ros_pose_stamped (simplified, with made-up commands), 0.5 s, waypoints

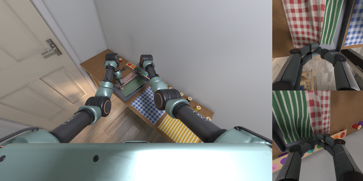R 723 -15 92, 37 23 -90, 66 61 43, 0, tips 0 -4 143, 12 4 144, -12 6 145. L 593 130 93, -12 -9 -99, -73 -67 15, 0, tips 0 4 142, 12 -5 145, -12 -4 144. Base. Head 0 56. Camera 126 0 695, 56 0 -83, 0 -100 0
right_pose: {position: {x: 0.7227, y: -0.0146, z: 0.0920}, orientation: {x: 0.399, y: 0.889, z: 0.186, w: 0.127}}
right_gripper: {position: 0.0000}
right_thumb: {thumb_x: 0.0000, thumb_y: -0.0042, thumb_z: 0.1426}
right_index: {index_x: 0.0115, index_y: 0.0038, index_z: 0.1441}
right_middle: {middle_x: -0.0115, middle_y: 0.0061, middle_z: 0.1447}
left_pose: {position: {x: 0.5931, y: 0.1299, z: 0.0925}, orientation: {x: 0.913, y: -0.402, z: -0.036, w: 0.066}}
left_gripper: {position: 0.0000}
left_thumb: {thumb_x: 0.0000, thumb_y: 0.0040, thumb_z: 0.1424}
left_index: {index_x: 0.0115, index_y: -0.0052, index_z: 0.1447}
left_middle: {middle_x: -0.0115, middle_y: -0.0040, middle_z: 0.1443}
base: {forward: 0.0000, left: 0.0000, turn_left: 0.000}
head: {pan: -0.001, tilt: 0.979}

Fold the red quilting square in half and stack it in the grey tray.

right_pose: {position: {x: 0.6992, y: -0.0369, z: 0.0669}, orientation: {x: 0.403, y: 0.901, z: 0.127, w: 0.101}}
right_thumb: {thumb_x: 0.0000, thumb_y: 0.0124, thumb_z: 0.1327}
right_index: {index_x: 0.0115, index_y: -0.0081, index_z: 0.1381}
right_middle: {middle_x: -0.0115, middle_y: -0.0085, middle_z: 0.1375}
left_pose: {position: {x: 0.5694, y: 0.1080, z: 0.0672}, orientation: {x: 0.909, y: -0.401, z: -0.052, w: 0.097}}
left_thumb: {thumb_x: 0.0000, thumb_y: -0.0124, thumb_z: 0.1333}
left_index: {index_x: 0.0115, index_y: 0.0098, index_z: 0.1377}
left_middle: {middle_x: -0.0115, middle_y: 0.0089, middle_z: 0.1381}
base: {forward: 0.0000, left: 0.0001, turn_left: 0.000}
